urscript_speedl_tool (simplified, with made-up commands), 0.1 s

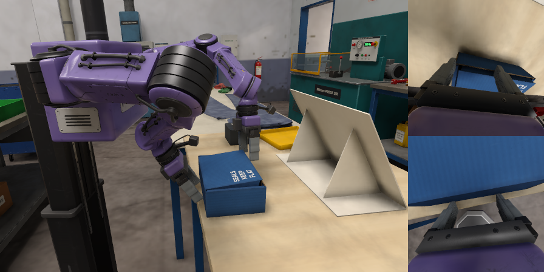R -38 390 688, 54 84 5, 9 0 -100, 88. L 132 318 782, 2 99 -11, 19 -11 -98, 88. Base. Camera 413, -1 31 95, 100 4 0

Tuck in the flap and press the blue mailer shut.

right: speedl(in_tool([0.000, 0.000, 0.000, 0.00, 0.00, 0.00]), a=5)
right: rq_move(15)
left: speedl(in_tool([0.000, -0.001, -0.005, -0.03, -0.02, 0.01]), a=5)
left: rq_move(16)
set_base([0.000, 0.000, 0.00])
